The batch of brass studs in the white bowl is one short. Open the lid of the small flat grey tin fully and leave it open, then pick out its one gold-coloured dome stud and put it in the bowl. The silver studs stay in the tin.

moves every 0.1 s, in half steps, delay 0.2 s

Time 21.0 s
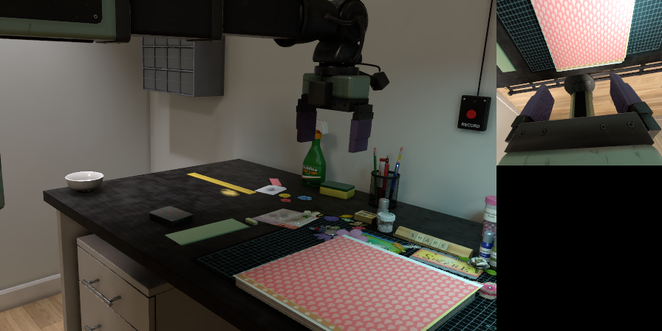C513 R538534435500600500568500426094e516485422

hold
B500502500
B500506500
B500513500
B500520500
B500526500
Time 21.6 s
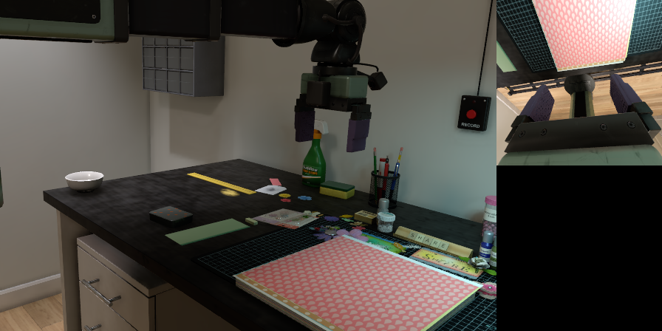C513 R536534437500600500568500426094e514485424

B500531500
B500537500
B499543500
B499548500
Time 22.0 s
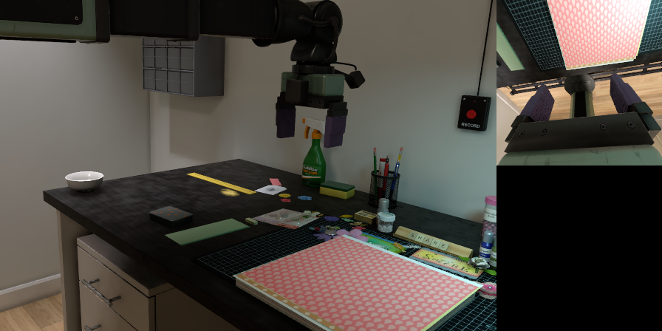C513 R528534446500600500568500426094e508485431

B500552500
B500555500
B500559500
B500563500
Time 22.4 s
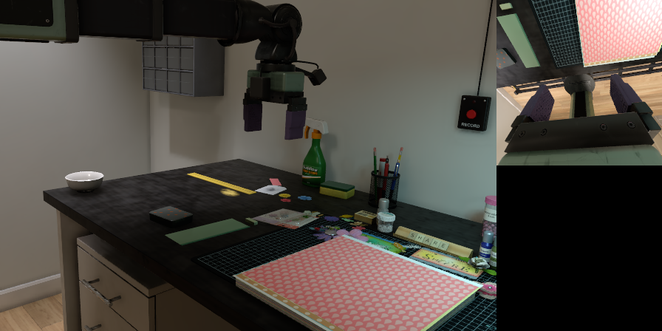C513 R513534462500600500568500426094e494485446

B499566500
B499568500
B500569500
B500570500
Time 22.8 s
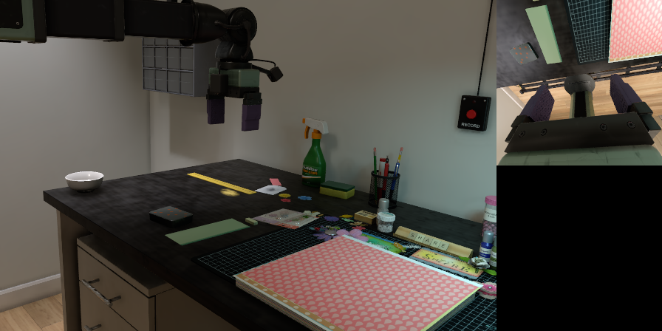C513 R493534483500600500568500426094e475485467

B500571500
B499571500
B499570500
B500569500
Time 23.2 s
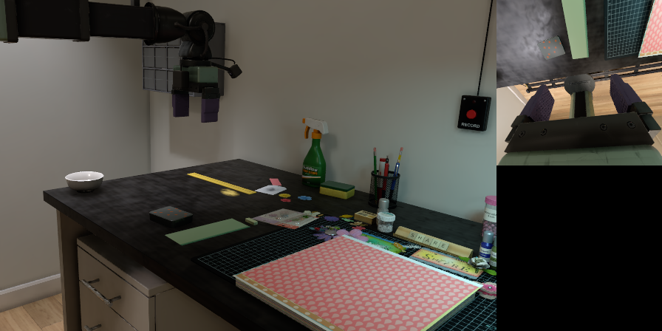C513 R472534506500600500568500426094e453485490

B500567500
B500565500
B499562500
B499558500
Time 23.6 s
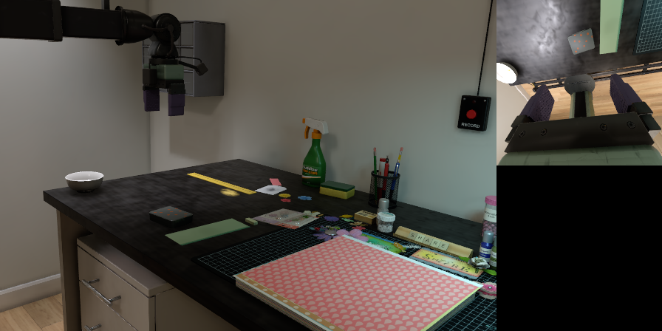C513 R451534529500600500568500426094e432485513

B500554501
B500550500
B500546500
B500541500
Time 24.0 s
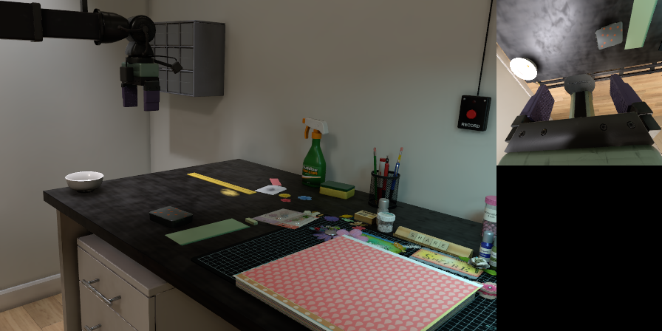C513 R434534548500600500568500426094e414485532

B500535500
B499529500
B499523500
B501516500
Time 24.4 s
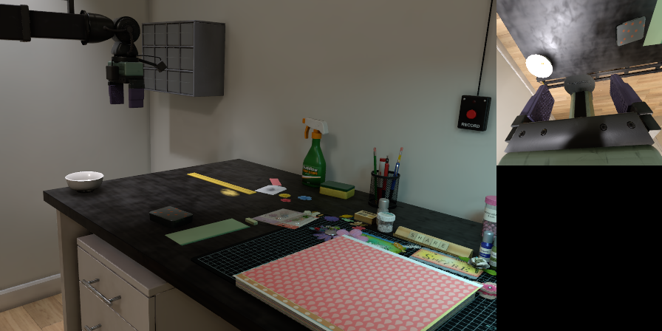C513 R421534561500600500568500426094e399485548

B501510500
hold
hold
hold
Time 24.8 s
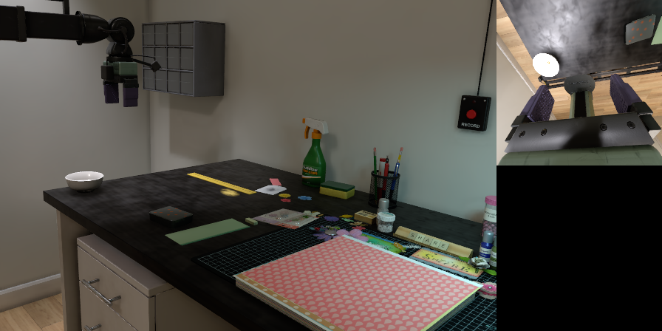C513 R417534565500600500568500426094e396485552

hold
hold
R515500484504514499500
R531500469505530497500
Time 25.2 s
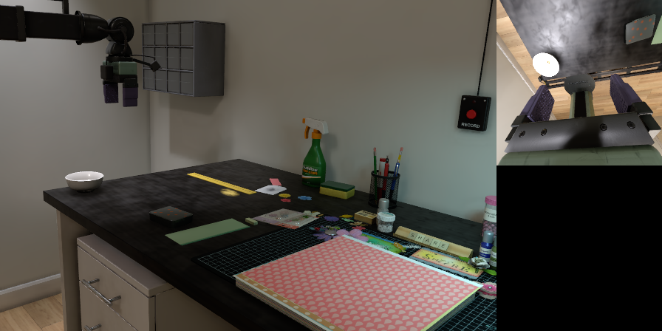C513 R417534565500600500568500426094e396485552

R536500464507534496500
R535500466507534496500
R534500465507534496500
R534498465507534496500
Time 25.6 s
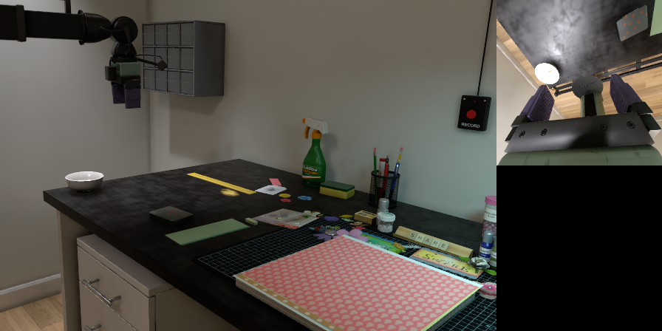C513 R425534558503600505548503412094e401485544

R534498465507534496500
R536498464505532497500
R536498464505532497500
R534498465507534496500
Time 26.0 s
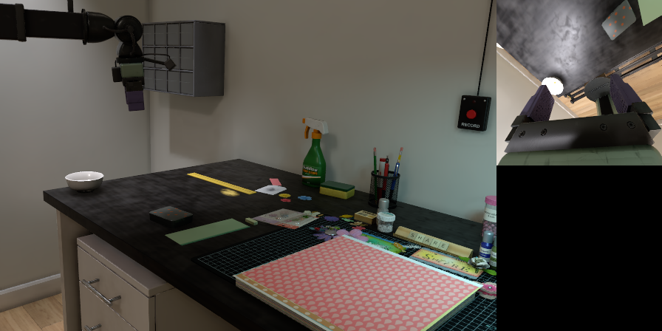C513 R433533550508599509523507403094e406485535

R535498466507534496500
R535498466507534496500
R534498465507534496500
R534498463507532496500
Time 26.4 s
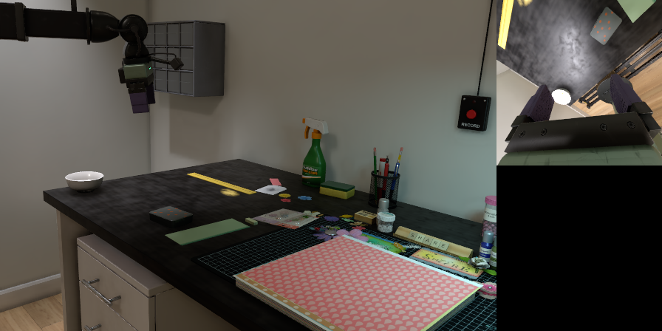C513 R441533542513598512497512401094e411485528

R536498464507532496500
R537498466505534497500
R534498465505534497500
R534496465507534496500
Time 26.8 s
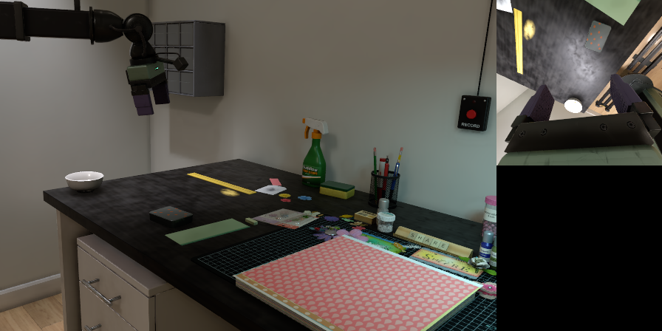C513 R448533535518597513475518405094e414485522

R536496462507534496500
R536496464507532496500
R534496465507532496500
R532496465505532497500
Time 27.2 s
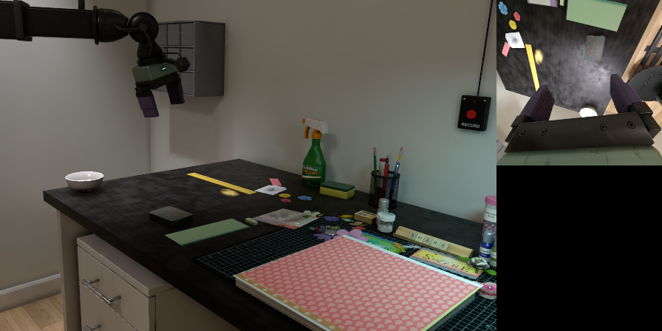C513 R456532525525596513449524417094e420485514

R519498479501520498500
hold
hold
hold
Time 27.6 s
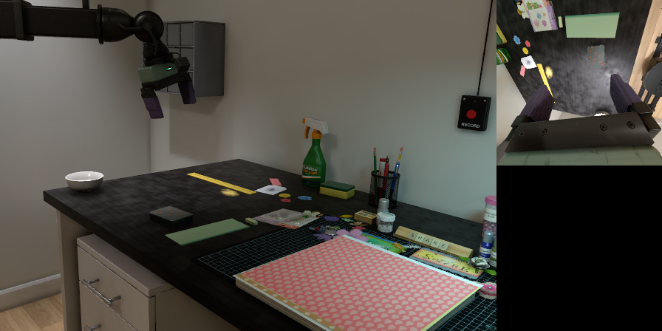C513 R461531520528595511438527427094e423485510

R500506500e500506498
R500516500e500516498
R500528500e500528498
R500538500e500536500
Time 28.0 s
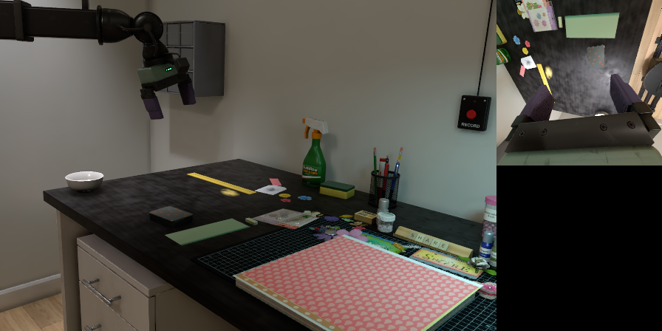C513 R461532521528595511438527427094e422485510

R500546500e502542500
R500554500e504544501
R500556500e504542501
R500556502501500498500e502542501
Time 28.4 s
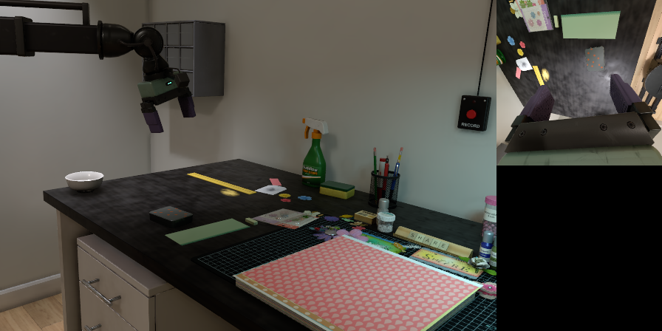C513 R461542520527596511438527426094e423496511

R500554500e500542500
R500556500e502542500
R500554500e502542500
R500554500e502542500
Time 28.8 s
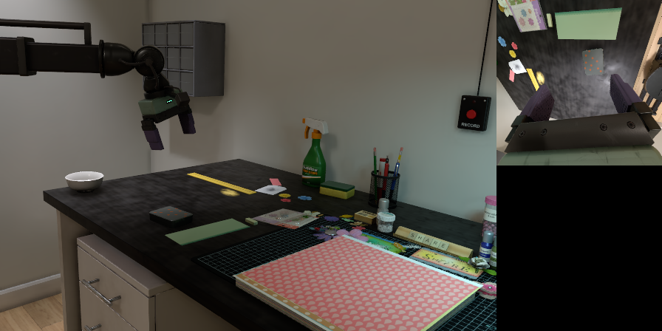C513 R461551521527596511438527426094e423503511

R500556500e502542500
R500554500e502542500
R500556500e502542500
R500556500e502542500
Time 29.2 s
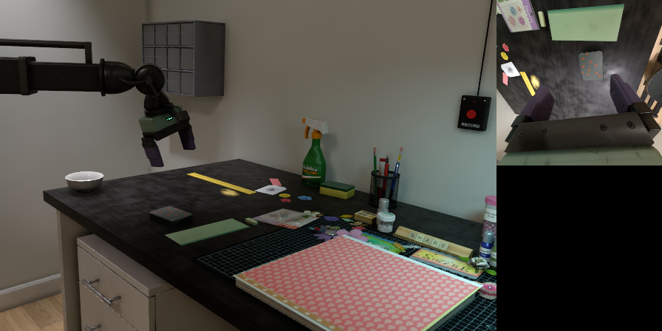C513 R461562521527596511438527426094e423516511

R500554500e502542500
R500554500e500542500
R500552500e502542500
R500550500e500542500
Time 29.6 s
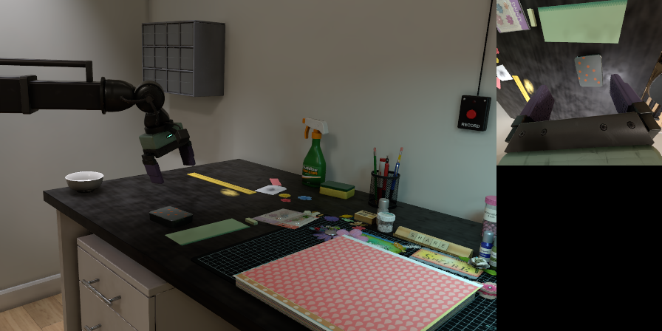C513 R461571521527596511438527427094e423523511

R500544500e498542499
R500534500e498534499
R500518500e500518500
hold
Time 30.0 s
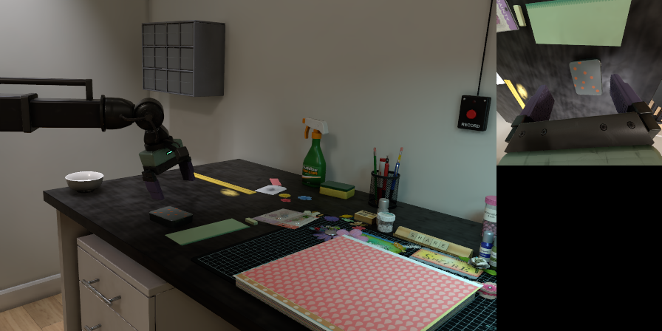C513 R461581521528595512438528427094e422535510

hold
R517500496503492503500
R531500492506486507500
R523502494503490505500
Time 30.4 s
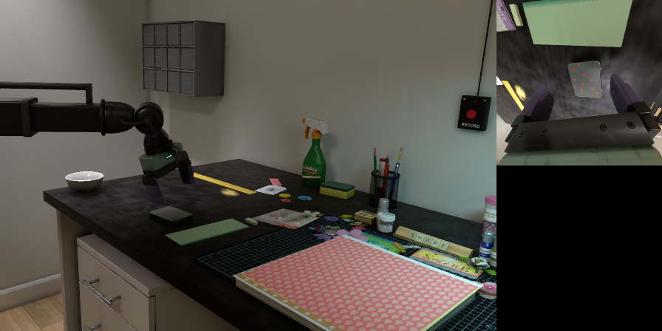C513 R461582521528595512439528426094e422536510

hold
R500500498
hold
hold
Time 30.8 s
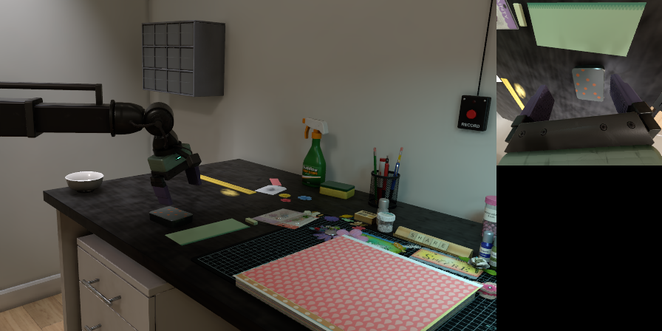C513 R465582519524596516442527423094e429535508

hold
R500504500
R500516500e500516500
R500534500e500532500
R500548500e502542501
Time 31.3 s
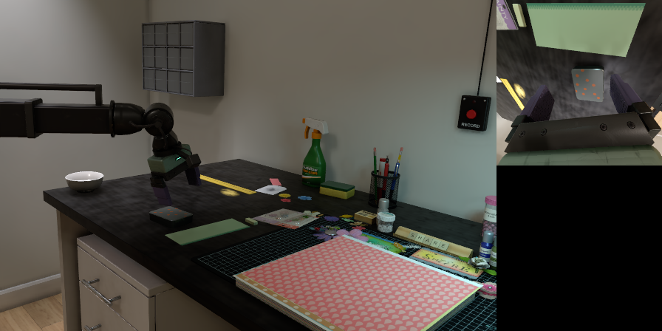C513 R465583519524596516442528423094e429536508

R500552500e502544501
R500552500e502542501
R500546500e500542500
R500532500e498534499
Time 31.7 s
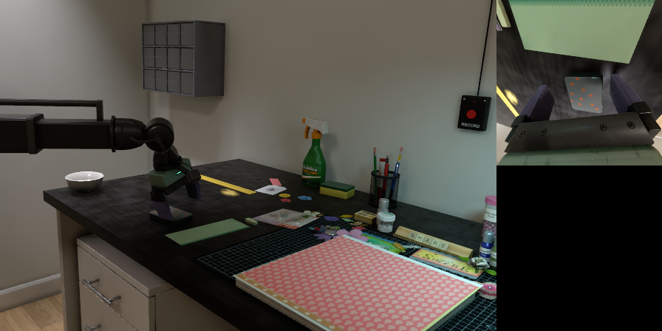C513 R465592519524596516442527423094e429544508

R500514500
hold
hold
R500500500493502498495
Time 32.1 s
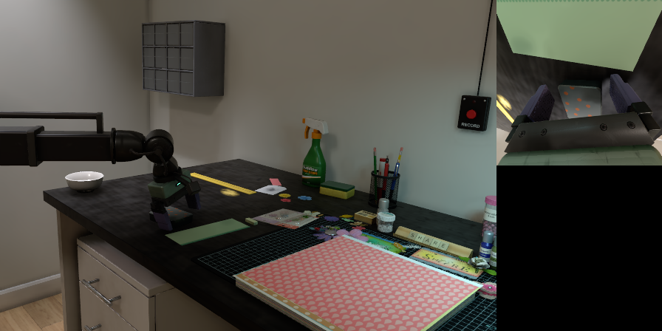C513 R465598519524596516442527423094e429551508

R500500500484502496490
R500500502483502496500
R500500502483504496500
hold
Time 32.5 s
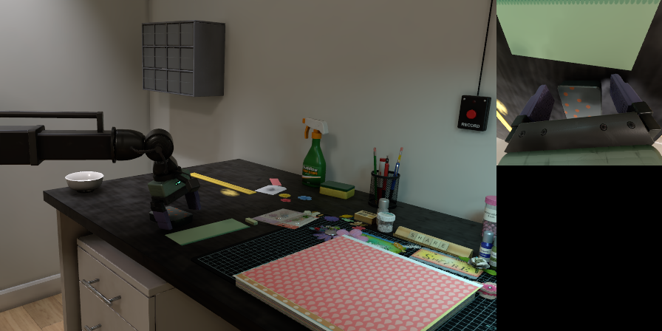C513 R465598519526596507442521422093e428551512

R500500500496500499500
hold
R500500500500500500494
hold
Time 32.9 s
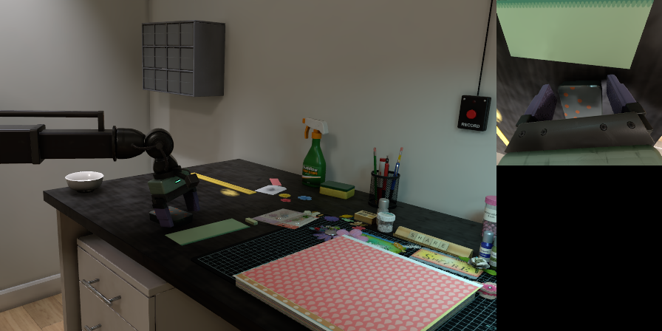C513 R465598519527596501441518421084e427551514

R500500500500500500477
hold
hold
hold
